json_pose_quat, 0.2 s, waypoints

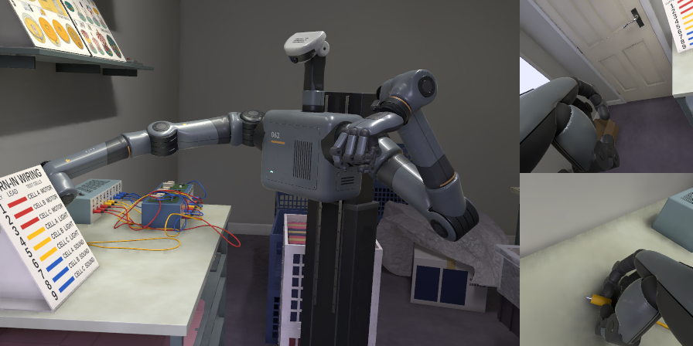R 704 -464 819, 33 -6 -94, -37 -93 -7, 1, tips 18 32 107, 25 56 108, 6 44 72, -13 40 64. L 392 440 1146, 20 -2 -98, -97 11 -20, 10, tips 18 -28 107, 26 -65 109, 6 -44 75, -13 -40 67. Base. Camera 1235 1110 1307, -66 -74 -16, -75 66 4
{"right": {"position": [0.704, -0.464, 0.819], "rotation": [0.001, -0.967, 0.192, -0.169], "gripper": 0.001, "thumb": [0.018, 0.032, 0.107], "index": [0.025, 0.056, 0.108], "middle": [0.006, 0.044, 0.072], "ring": [-0.013, 0.040, 0.064]}, "left": {"position": [0.392, 0.440, 1.146], "rotation": [0.067, -0.664, 0.741, -0.075], "gripper": 0.010, "thumb": [0.018, -0.028, 0.107], "index": [0.026, -0.065, 0.109], "middle": [0.006, -0.044, 0.075], "ring": [-0.013, -0.040, 0.067]}, "base": [0.000, 0.000, 0.000]}

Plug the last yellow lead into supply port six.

{"right": {"gripper": 0.000, "thumb": [0.018, 0.036, 0.106], "index": [0.025, 0.052, 0.107], "middle": [0.006, 0.044, 0.069], "ring": [-0.013, 0.040, 0.061]}, "left": {"thumb": [0.017, -0.028, 0.107], "index": [0.025, -0.065, 0.108], "middle": [0.006, -0.044, 0.074], "ring": [-0.013, -0.040, 0.066]}}
